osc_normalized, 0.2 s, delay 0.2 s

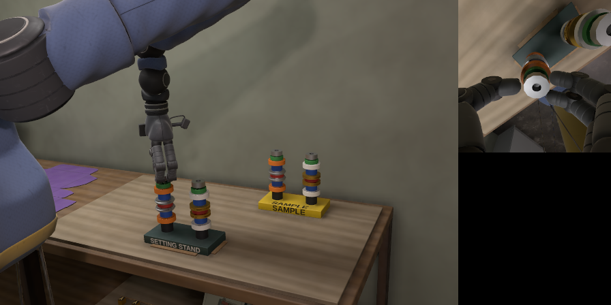R 553 -172 188, -1 0 -100, -74 -67 1, 36, tips 0 -30 159, 15 29 161, -15 28 161. Base. Camera -484 -818 612, 88 38 -29, 38 -92 -5

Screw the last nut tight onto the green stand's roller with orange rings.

[-0.004, -0.004, 0.005, 0.018, -0.010, 0.551, 0.53, 0.000, 0.000, 0.000, 0.000, 0.000, 0.000, 0.000, 0.000, 0.000, 0.000, 0.000, 0.000]
